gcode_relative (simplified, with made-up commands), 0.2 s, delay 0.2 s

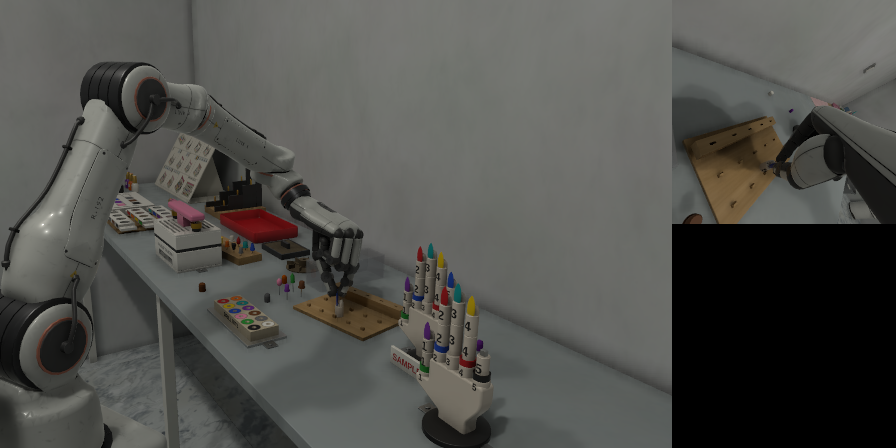R 630 -124 71, -20 -16 -97, 22 -97 12, 0, tips 22 57 177, 23 76 178, 9 64 89, -14 61 79, -31 59 72. Base. Camera -328 -705 508, 82 50 -26, 53 -85 2

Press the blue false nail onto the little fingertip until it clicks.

G91 G1 X-0.3 Y0.0 Z-0.8
